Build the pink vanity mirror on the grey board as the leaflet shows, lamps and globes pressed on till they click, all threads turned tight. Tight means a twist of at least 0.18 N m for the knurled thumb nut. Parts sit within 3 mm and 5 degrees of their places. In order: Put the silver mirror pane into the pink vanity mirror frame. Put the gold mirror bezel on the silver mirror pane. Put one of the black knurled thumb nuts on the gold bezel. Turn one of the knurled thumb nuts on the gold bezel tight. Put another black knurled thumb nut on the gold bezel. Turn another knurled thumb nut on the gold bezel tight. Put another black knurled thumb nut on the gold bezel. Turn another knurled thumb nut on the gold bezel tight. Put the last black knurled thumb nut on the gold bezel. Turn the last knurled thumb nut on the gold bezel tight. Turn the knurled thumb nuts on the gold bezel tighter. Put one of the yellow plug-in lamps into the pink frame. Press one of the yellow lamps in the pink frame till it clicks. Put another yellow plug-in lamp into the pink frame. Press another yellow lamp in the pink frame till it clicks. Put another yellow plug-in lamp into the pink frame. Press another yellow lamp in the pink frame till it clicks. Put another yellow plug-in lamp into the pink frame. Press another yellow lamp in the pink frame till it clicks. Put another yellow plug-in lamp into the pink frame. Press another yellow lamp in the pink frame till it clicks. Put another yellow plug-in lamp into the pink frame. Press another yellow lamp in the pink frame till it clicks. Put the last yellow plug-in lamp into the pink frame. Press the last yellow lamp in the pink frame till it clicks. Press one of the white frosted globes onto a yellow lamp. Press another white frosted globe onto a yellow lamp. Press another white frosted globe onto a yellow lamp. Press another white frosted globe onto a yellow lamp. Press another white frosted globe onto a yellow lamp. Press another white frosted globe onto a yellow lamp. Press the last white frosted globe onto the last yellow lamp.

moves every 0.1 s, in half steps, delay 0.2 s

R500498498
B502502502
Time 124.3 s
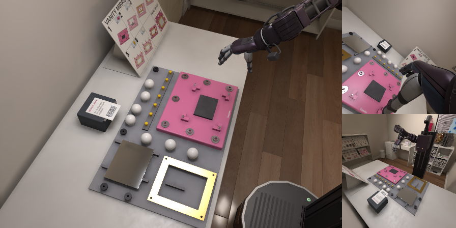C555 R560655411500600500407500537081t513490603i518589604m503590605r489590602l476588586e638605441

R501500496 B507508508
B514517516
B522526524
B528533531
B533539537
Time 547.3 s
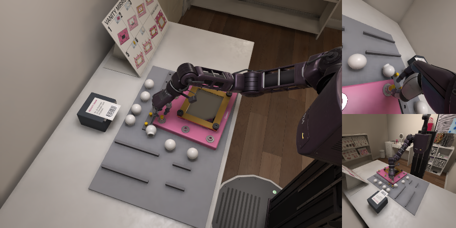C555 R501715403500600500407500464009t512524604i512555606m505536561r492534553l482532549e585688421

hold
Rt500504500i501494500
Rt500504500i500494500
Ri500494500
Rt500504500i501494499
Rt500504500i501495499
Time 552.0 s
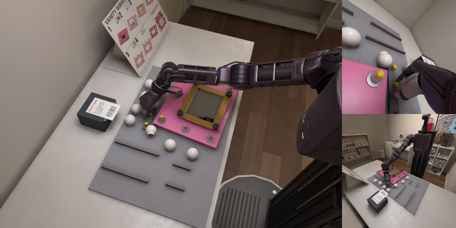C555 R489726410500600501420500440005t513526605i513552605m506537562r492534556l482533550e572677419

Rt501506498i501494498r500500499
Rt501512495i502488495m500500498r500500498l501501498
Rt502518493i503483492m500500497r500500497
Rt502517493
Rt502518493m500500497r500500498l500500498
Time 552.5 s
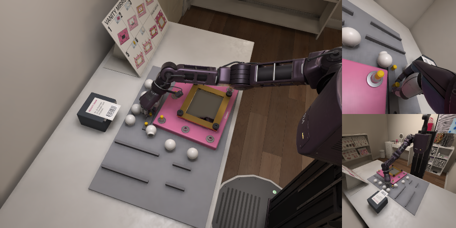C555 R489726410500600501420500440002t513528604i514549605m506537561r492534554l482533549e572677419

Rr500500498
Rt502517494m500500497r500500498l500500498
hold
R503494496m500500497r500500498l500501498
R503478496
R503458496
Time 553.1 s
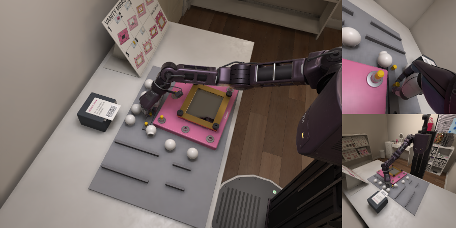C555 R489726410500600501420500440001t513529604i513549605m506537557r492533551l482534546e572677419

R509434494m500501498r500501498l500501498
R523424488500502500500
R551448475500506500500e545518541
R579478460500510500500e566530549
R594496452498510500500r499501499e575532546
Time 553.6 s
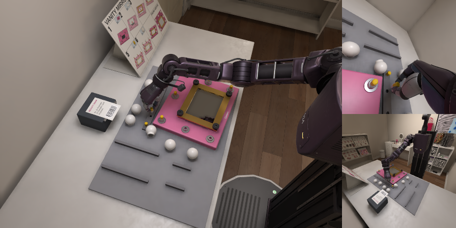C555 R492713409500600501419500441002t513529604i513549605m506538553r492534548l482535543e575677423

R595502450498508498500e571532532
R591508450498508498500e566544504
R586512451498508498500e565566467
R565516465498508500500e555560457
R547518478e543542467
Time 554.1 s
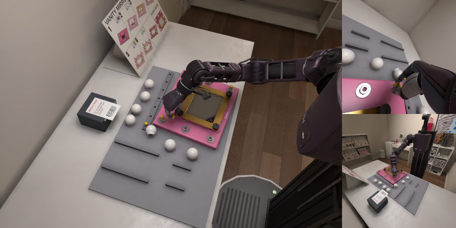C555 R514711398500600501415500448002t513529604i513549605m506538553r491535547l482535543e593686432

R525512488
hold
hold
hold
hold
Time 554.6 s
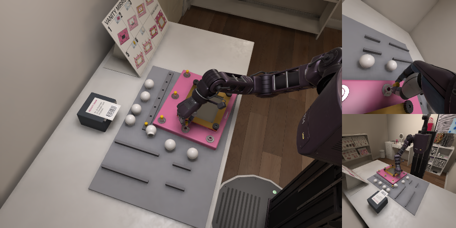C555 R525714393500600500413500451002t513529604i513549605m506538553r491535547l482535543e602695425

hold
R500510498
R502522498
R503524496
R501520496502500500500
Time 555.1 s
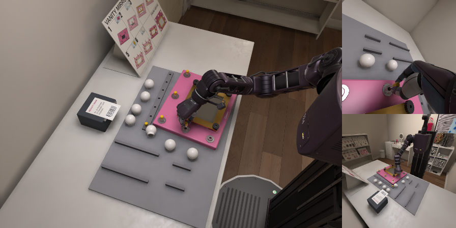C555 R524715393500600500413500451002t513529604i513549605m506538553r491535547l482535543e602695425

R500512498
hold
hold
hold
R500500498t502519492i503482492r500501500
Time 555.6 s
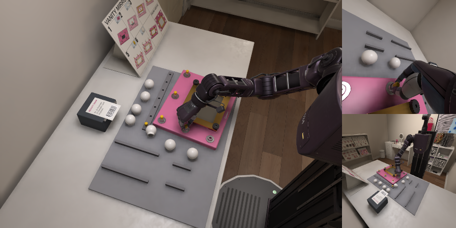C555 R525719393500600501413500451002t513529604i513549605m506538553r491535547l482535543e604696424

R500502498t502515495i503486495
Rt501505499i500495499
Rt502498501i496501500r500499500
Rt502496500i497503499r500499500
Rt501496500i498504499
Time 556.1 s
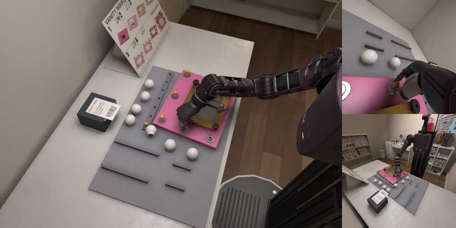C555 R525719393500600501413500451002t511529604i516550606m506538553r491536547l482535543e604697424

hold
Rm500500501r500500501l500499501
Rm500501503r500498502
R500498498t500499500i500501500m500499505r500499505l500498504
R500490498m500497505l500499503
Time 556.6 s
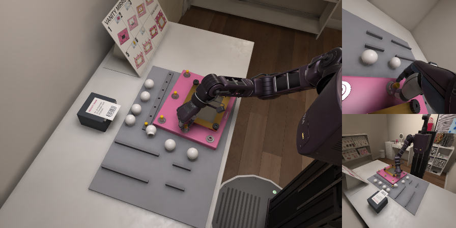C555 R525719393500600501413500451009t513524604i513554605m506538554r491535548l482535543e604697424

R500482498m499499505r500500503l501499505
R498478498m499500504r500500502
R498478498r500500502l501500503
R500486498m500500502
Rr500500502l500500501
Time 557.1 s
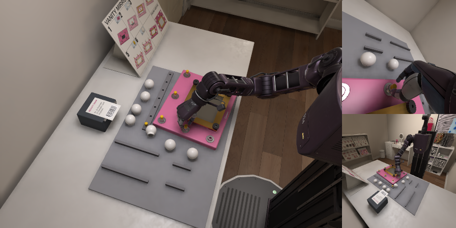C555 R524716393500600501413500451009t513524604i513555605m505536561r492534553l482533549e603696424

hold
Rt500504500i500497500
hold
Rt500504500
Rt500504500i500497500
Rt500504500i500497500
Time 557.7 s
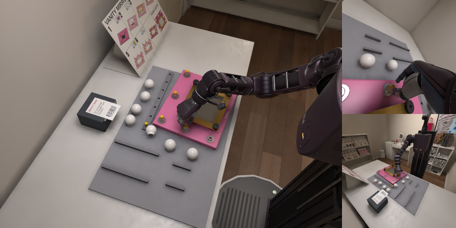C555 R525715393500600501413500451005t513527604i513553605m505536562r492534555l482533550e602696425

Rt500504500i500497500
Rt500504500i500497500
Rt500504500i500497500
Rt500504500i501496500
Rt500504500
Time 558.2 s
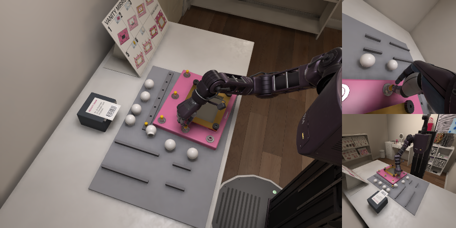C555 R525715393500600501413500451000t513532604i513549605m505536562r492534555l482533550e602696425

Ri501496500
R500506498i500496500
R500512498i500497500
R500516498t501509497i501493497r500500499l500500499
R500518498t501516494i502486494m500500498r500500498l500500498
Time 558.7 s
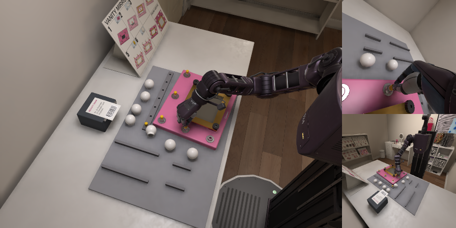C555 R525716393500600501413500451000t513535605i514545606m505536562r492534555l482533550e602696425

R500524498t501513496i502489496m500500497
R498528498t501510497i501492497r500500498l501500498
R498528498m500500498r500501498
R498528500
hold
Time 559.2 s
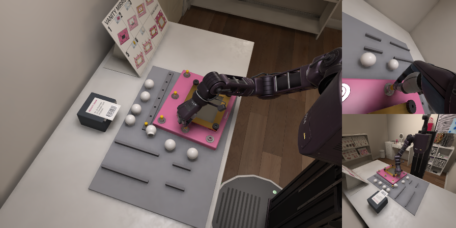C555 R525716392498600501413499451000t512537605i514544606m505536559r492533553l482533548e603696424

hold
R498504500
R490486500499498496500i501492497e486488512
R453484503498490498500t502502499i501497499m500500501r500500501e455464524
R417492509500484500500t501492500i500506500m500500502r500500502l500500501e426444527
R396498513500482500500t501484500i499512500m500500504r500499503e411440506
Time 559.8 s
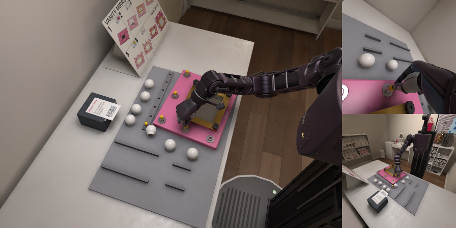C555 R523715393500600500414501450000t512537605i514545606m505536559r492534552l483533547e602695425

R392498514500480502500t500485500i499512500l500500501
R390496514500480502500r500500502l500500501
R394498513502480502500l500500502
R419504507502484502500
R446510504502490502500e446450472
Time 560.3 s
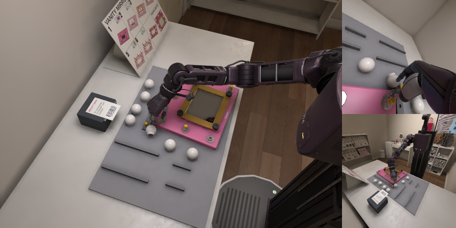C555 R496715397501600500424501435013t512522605i513557606m505536563r492534555l482533549e579681424

R473508501e472470489
hold
R500498498500500502500
hold
hold
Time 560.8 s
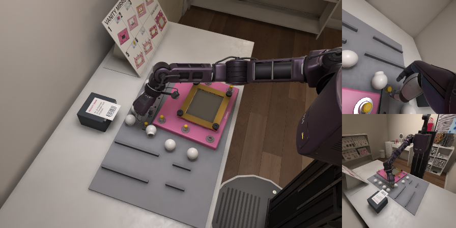C555 R486716398500600501428501431014t513521605i513558606m505536563r492534556l482533550e566670418

R500520498
R500538498
R502544498
R501538496
R501524496
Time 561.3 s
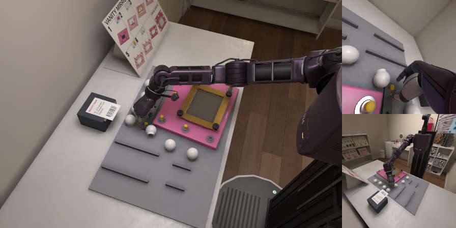C555 R485721398500600500428500431014t513521605i513558606m505536563r492534556l482533550e566671416

hold
hold
R502498498t500506500i500494500
hold
Rt500506500i500494500
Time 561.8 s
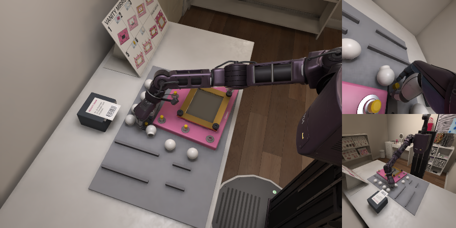C555 R485726398500600500428500431014t513521605i513558606m505536563r492534556l482533550e566671414

Rt500505500i500494500
Rt500505500i501494500
Rt500505500i501493500
Rt500506498i501493497m500500499
Rt501513495i502486494m500500497r500500497l500500498
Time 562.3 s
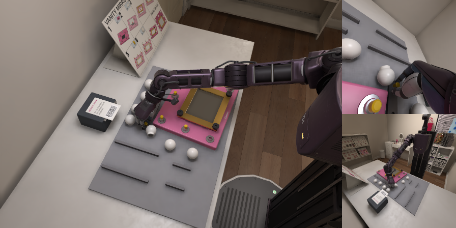C555 R486726398500600500428500431003t513527605i513550606m505536563r492534556l482533550e566672414

Rt502519492i503482491
Rm500500497l501500498
Rt503520493i503482493m500500497r500500498l501500498
Rt503519493r500500498
Ri502482492m500500497r500500498l500500498
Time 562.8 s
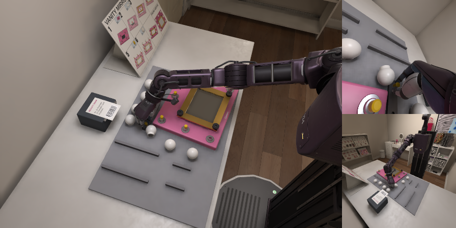C555 R486726398500600500428500431001t512529604i514548605m505537559r492534553l482533548e566672414

R500496498
R500484498t508517494i499481491m500500497r500500498l500500498
R500474498t509512496i500487495r500500498
R500480498t508508498i500492497m500500498r500500498l500501498
R502492498t505510497m500501498r500501498
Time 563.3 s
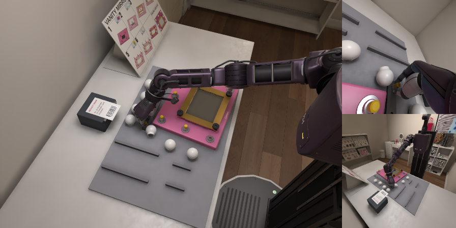C555 R485724398500600500428500431001t510529604i513548605m505537555r492534550l482533545e566671415

Rt501510497
Rt499510497l500501499
hold
R500492498t498509497r499501500e498492498
R500478498e498478498
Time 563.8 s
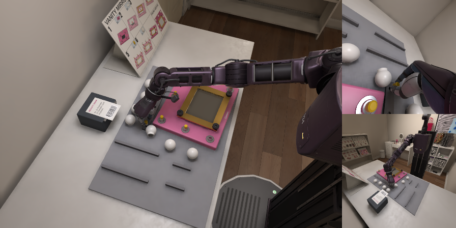C555 R486722398500600500428500431002t516528605i513549606m505538553r492535548l482535543e566671416

R501464496e498464498
R503454496e500456500
R502444498e500452502
R502442498e499452504
R500450498e500454502
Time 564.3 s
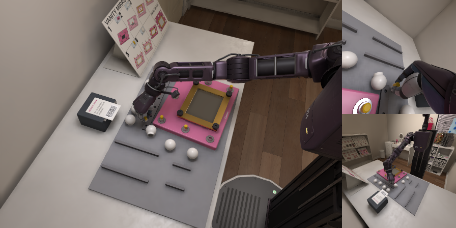C555 R486714398500600500428500431002t514528605i513549606m505538553r491535548l482535543e566665416

R500456498e498456500
R500456498e498456500
R503456496e500458500
R503456496e500458500
R503458496e498456498
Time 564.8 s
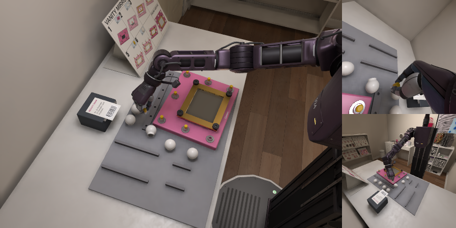C555 R485701398500600500428500431002t514528605i513549606m505538553r491535548l482535543e566653416

R500456498e498454498
R500458498e498454498
R502468498e499458496
R503482496
hold
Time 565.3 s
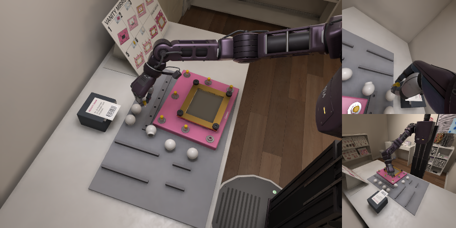C555 R485690398500600500428500431002t514528605i513549606m505538553r491535548l482535543e566641416

R500498498
hold
Rt499509497i502490497
hold
R515504495500498500500
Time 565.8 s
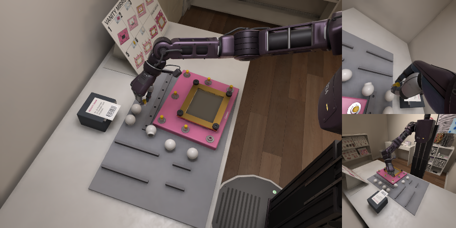C555 R485689398500600500428500431002t514528605i513549606m505538553r491535548l482535543e566638416

R534512490500494500500
R560522483500492500500
R584530477500488500500t501510497i501489496
R598536474500486500500t501512496i501488495r500501499
R603538472500486500500t502514496i502486495
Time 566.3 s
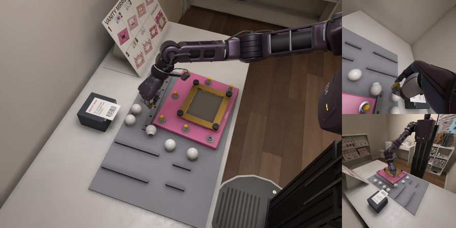C555 R494692396500600501431500428002t512528604i514549606m505538553r491535548l482535543e573644420

R601540472500486498500t502516495i503485494
R599540472498486498500t503517494i503483493
R599540472498486500500t503518493i503481492
R600538474500484500500
R600538474500484498500t503518493
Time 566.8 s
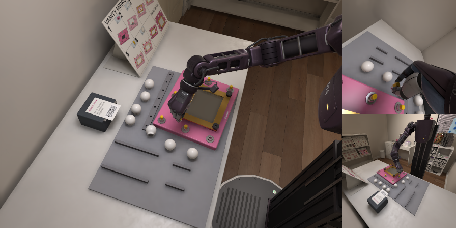C555 R518702390500600501440501420002t512529604i514549606m505538553r491536547l482535543e593656428

R599538472498486498500
R584534475498488500500
R564526481500490500500
R539516489
R515506495
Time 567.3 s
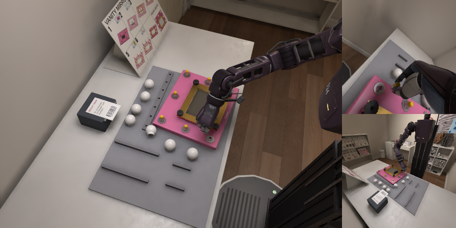C555 R545712383499600500451500413001t512529604i514549606m505538553r491536547l482535543e613661431

R502500498
hold
hold
R500506498498500502500
R502512500495498507500
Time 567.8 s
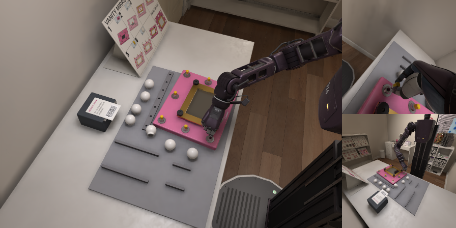C555 R548713382500600500452500412001t512529604i514549606m505538553r491536547l482535543e616662432

R504518501494500509500
R502518500496500509500
R500516498
R500516498500500502500t504518493
R500512498
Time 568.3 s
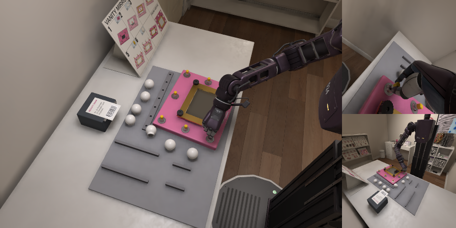C555 R549717383494600497453494412001t512529604i514549606m505538553r491536547l482535543e619662432

hold
hold
hold
R500500498t504520492i503479491
R498502498t503516494i502484493
Rt501505498i500494498
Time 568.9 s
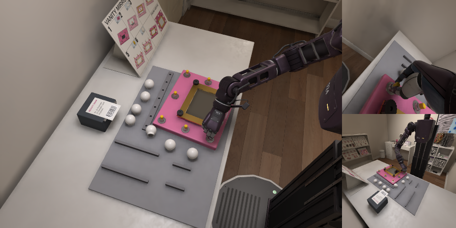C555 R549719382493600497453494412001t513529604i514549606m505538553r491536547l482535543e620663431

Rt500499500i500501500
R500500498t500497500i500503500
Rt500496500i500505500
Rt500495500i499506499m500498503r500498502l500499501
Rt500497500i499504500m500499506r500498503l500498505
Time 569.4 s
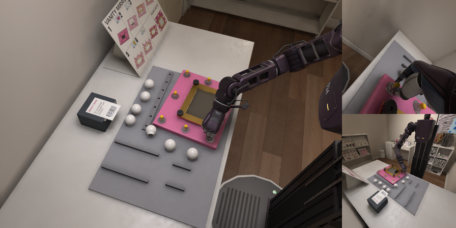C555 R549719382493600497453494412005t513527604i513551606m505538553r491536547l482535543e619663431

Rm500500504r500498504l500499503
R500498498m500500503
R498490498503500496500i500499500m500500502r500500505l501500501
R496482497505500493500
R494478497506500491500m500500502
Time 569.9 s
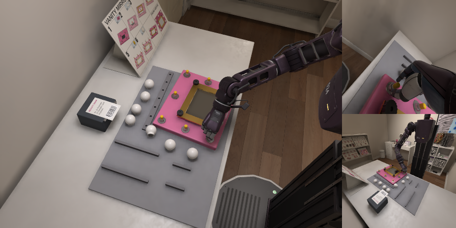C555 R549719382494600497453494412011t512523604i512556606m505536558r491534551l481534546e619663431

R496480497504500491500m500500502l500500501
R498486498503500494500r500500501l500500501
Rm500500502l500500501
Rl500500501
Rt500505500i501494500l500500502
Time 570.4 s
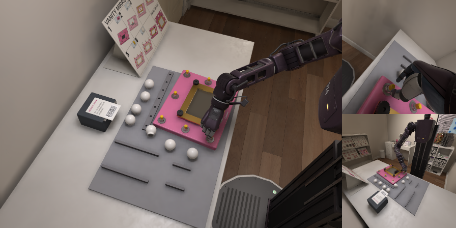C555 R548715382500600501453500412010t512523604i513556606m506536561r491534555l482533548e616662431

Rm500501501
Rt500505500i501493500
Rt500504500i500493500
Rt500504500i500494500
Rt500504500i501493499
Rt500505500
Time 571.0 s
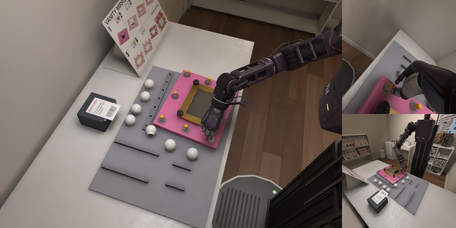C555 R548715382500600501453500412002t513528604i513548606m506537562r491534556l482533550e616662431

R498506498t500505500
R498512498t500505500
R500516498t500504498i500495498
R502518498t501508497i501491497m500500498r500500498l501500499
R502522498t502516493i503484493m500500497l501500498
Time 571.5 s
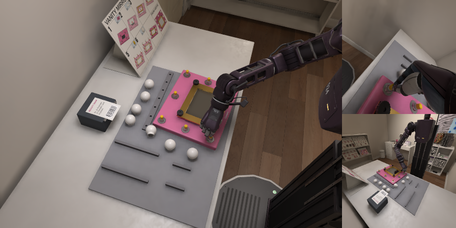C555 R548716382500600501453500412000t513533605i514543605m506537562r491534556l482533550e616662431

R502528498t502514495r500500497
Rt501508497i501491496m500500497l500500498
Rr500500498l500500498
Rr500501498
hold
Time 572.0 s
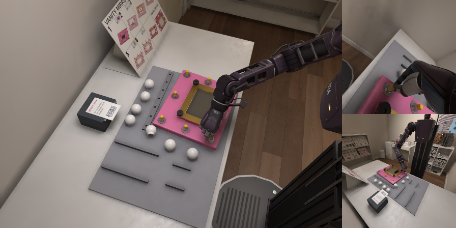C555 R548716382498600500453499412000t512533604i514541605m506537559r492534553l482533548e616663430

R504522503
R504502503
R499478504t502509498i502492497
R477448506t501501500i500501500m500500501r500500501l500500501
R455426510t501486501i499517502m500500503r500499502e458476519
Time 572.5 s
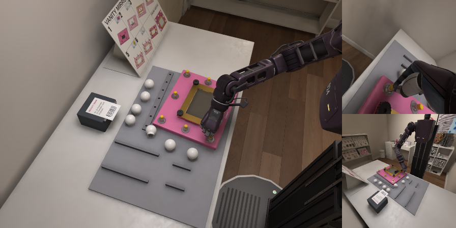C555 R548716382500600501453500412000t512533604i514541605m506537558r492535551l482533547e616663430

R455436510t501476500i498528500m500500504r500499504l500499502
R464454510t500477500i498526500r500499503l501499502
R479474504l500500501
Rl500500501
Rl500500501
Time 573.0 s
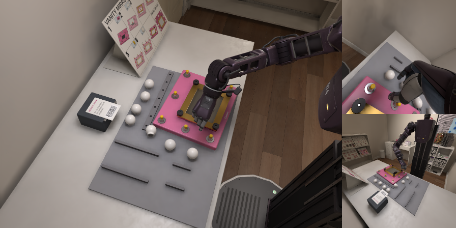C555 R539701385500600501453500412028t513512605i513567606m506537562r492533555l482532549e608658434

hold
hold
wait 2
R499498494496498499500
R497494485492496501500
R494488477487494504500e494496501
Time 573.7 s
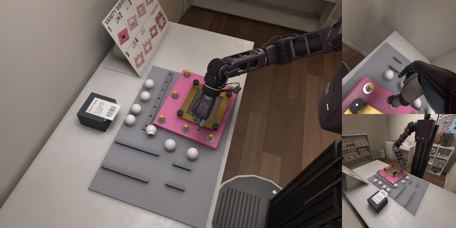C555 R538701385500600501453500412033t512508605i512570605m506537562r492533555l482532550e607658434

R491482470482492507500e493494505
R490476464476492508500e491494504
R487470459470492509500e487494502
R482462454466492510500e486492501
R478454453463494511500e484492501
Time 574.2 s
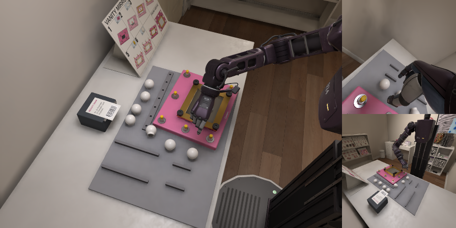C555 R536697379496599487458487410033t512508605i512570605m506537562r492533555l482532550e605657434

R472446454459498513500e481492503
R465440459457502514500e479490502
R458434466455508514500e479488502
R450432474455514512500e477486502
R442434485457522510500e477486502
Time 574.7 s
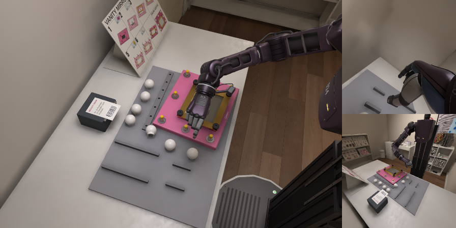C555 R529684366487588454465452420033t512508605i512570605m506537562r492533555l482532550e600655434

R431436497460528509500e477486502
R425444510464534506500e476486500
R423454522470538498500e478484500
R419468532475544493500e477482502
R419484542480546488500e475482502
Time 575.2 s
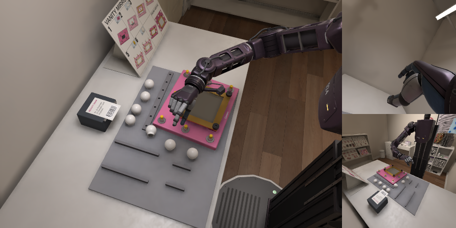C555 R512667364467564430457424451033t512508605i512570605m506537562r492533555l482532550e594651435

R424500549485546481500e477480502
R431514552493544474500e477480502
R441528552498540469500e480480500
R454538550500536465500e480480500
R467544547503530462500e482480501
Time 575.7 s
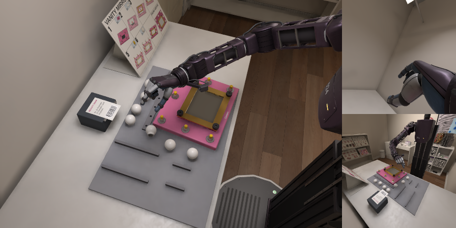C555 R491664376448559438434427485033t512508605i512570605m506537562r492533555l482532550e587645435

R480546541506524458500e481480503
R494548533506518456500e483478503
R503546527506514458500e484480501
R509540520503508460500e486482499
R514534513503504464500e486482501
